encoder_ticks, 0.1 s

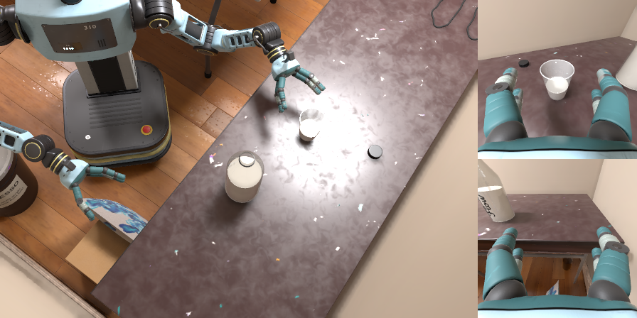R joints 92 37 -95 99 -143 16 -34, 622 30 105, 65 71 -25, 74 -68 0, 112, tips 18 -67 131, 19 66 131, -19 66 131, -19 -66 131. L joints -10 30 66 119 -124 65 -106, 400 627 115, 91 33 -24, 34 -94 0, 112, tips 19 66 131, 19 -66 131, -19 -66 131, -19 66 131. Torso joints 431. Camera 1103 247 1434, -37 11 -92, 17 98 5
3091,2473,962,3169,420,2235,1663,112,18,-67,131,19,66,131,-19,66,131,-19,-66,131,1938,2391,2794,3406,637,2791,846,112,19,66,131,19,-66,131,-19,-66,131,-19,66,131,431

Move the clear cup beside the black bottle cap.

done
